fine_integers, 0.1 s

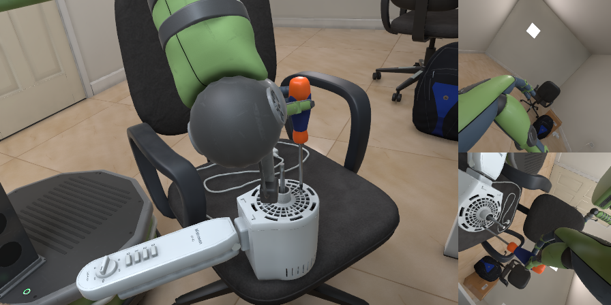R 42 -815 770, 92 -35 -18, 30 93 -23, 21, tips 25 49 145, 23 86 145, 5 82 146. L 532 -86 1014, 38 -88 -27, -92 -36 -12, 118, tips 15 27 141, 23 -110 144, 6 -110 144. Camera -432 -980 987, 72 47 -52, 50 -86 -10
4246,-81462,76970,1118,17639,-4312,2060,2548,4873,14541,2253,8648,14524,470,8217,14639,53218,-8622,101439,16930,-12674,13906,11810,1511,2747,14094,2315,-11017,14383,612,-11026,14370

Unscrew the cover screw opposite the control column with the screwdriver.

4564,-81776,76230,-456,17689,-3067,559,2768,8859,13054,2309,6349,14177,603,6605,14209,53244,-8653,101424,16934,-12676,13892,11810,1511,2747,14094,2315,-11017,14383,612,-11026,14370
